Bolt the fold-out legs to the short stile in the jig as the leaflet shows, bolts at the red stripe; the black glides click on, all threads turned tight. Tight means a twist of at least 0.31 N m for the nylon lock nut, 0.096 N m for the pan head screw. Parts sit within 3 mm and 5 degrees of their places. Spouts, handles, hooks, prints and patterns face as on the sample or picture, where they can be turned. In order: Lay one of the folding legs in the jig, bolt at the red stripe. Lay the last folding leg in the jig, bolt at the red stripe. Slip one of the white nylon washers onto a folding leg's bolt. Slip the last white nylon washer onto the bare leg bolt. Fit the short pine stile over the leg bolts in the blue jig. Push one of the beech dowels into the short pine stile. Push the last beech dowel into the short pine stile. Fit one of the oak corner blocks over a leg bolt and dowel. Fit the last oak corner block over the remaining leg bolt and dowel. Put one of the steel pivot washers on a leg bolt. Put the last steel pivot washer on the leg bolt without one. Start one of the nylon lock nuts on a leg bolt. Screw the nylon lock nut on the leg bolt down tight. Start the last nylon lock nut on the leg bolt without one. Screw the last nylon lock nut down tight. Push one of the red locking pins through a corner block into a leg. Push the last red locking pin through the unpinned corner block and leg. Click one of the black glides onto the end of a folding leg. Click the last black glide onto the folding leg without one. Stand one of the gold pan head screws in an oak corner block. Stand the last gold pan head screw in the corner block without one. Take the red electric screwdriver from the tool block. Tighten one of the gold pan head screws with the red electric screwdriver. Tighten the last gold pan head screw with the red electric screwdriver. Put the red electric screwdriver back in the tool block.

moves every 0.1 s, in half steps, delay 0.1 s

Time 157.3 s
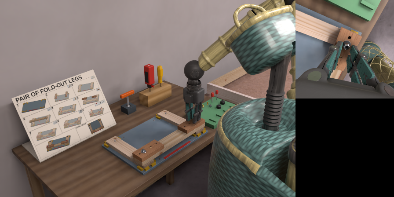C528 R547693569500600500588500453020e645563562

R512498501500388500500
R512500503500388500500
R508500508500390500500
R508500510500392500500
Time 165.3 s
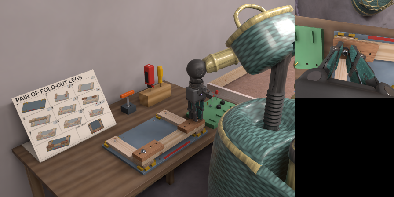C528 R549693573500600500421500438020e665605584

R500498498500500500500
hold
R500498500500502500480
R498500500500536500500
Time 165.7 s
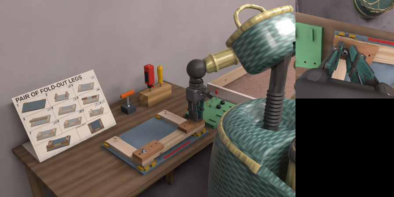C528 R549692573500600500422500438020e665605584

R498500500500578500500
R500498500500602498500e493480494
R500498500500608498500
R500498500500608500500
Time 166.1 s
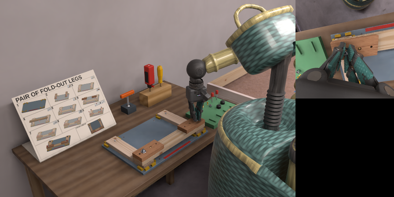C528 R549693573500600500400500490010e664601583

R500498500502608500500
R500498500500608500500
R500498500500608500500
R500498500500608500500e491474488
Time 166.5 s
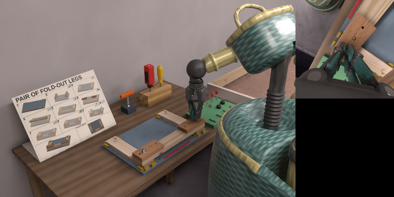C528 R549693573500600500424500564010e663595580

R498498500500608500500
R498498500500608500500
R500498500500608500500
R500498500500608498500
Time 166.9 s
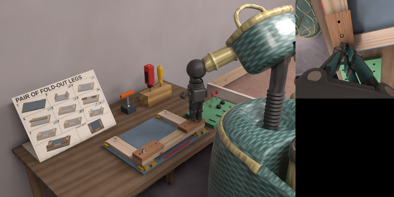C528 R549693573500600500493500600010e660588577

R500498500500606498500e483466484
R500498500502606498500
R500498500502608500500
R500498500500610500500
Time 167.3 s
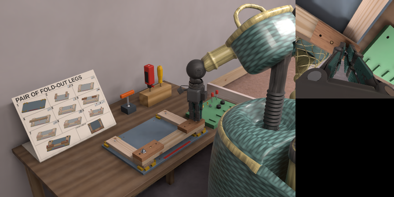C528 R549693573500600500566500576010e657580573

R498498500500610500500
R498498500500612500500
R500498500500612498500
R500498500500614498500
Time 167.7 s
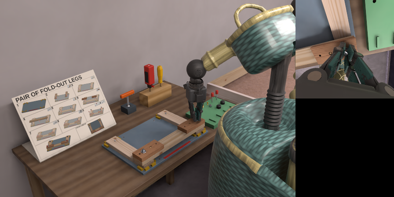C528 R549693573500600500600500504010e651570567

R500498500500614500500
R500498500500612500500
R500498500500612498500e449446454
R498498500500606498500
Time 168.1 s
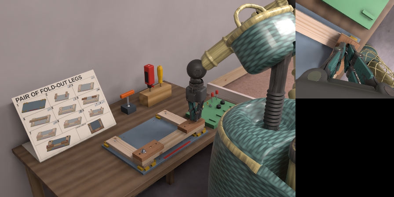C528 R549693573500600500570500429010e641558557

R500498500500568498500
R500498500500526500500
hold
hold
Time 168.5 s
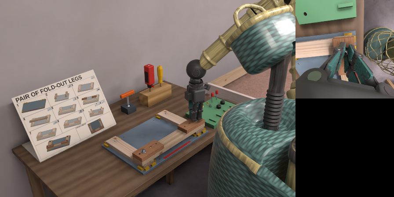C528 R549693573500600500536500407010e637554553

hold
R498498500500454498510
R500498500500406500500
R502500500500388502500
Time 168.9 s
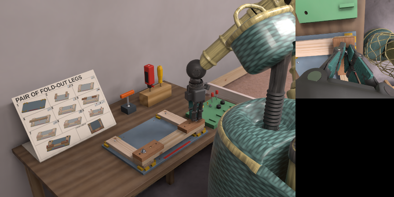C528 R548693572501600500556500417016e641559558

R502500500500386500500
R498500498500386500500
R497500497500388500500
R500500500500388500500
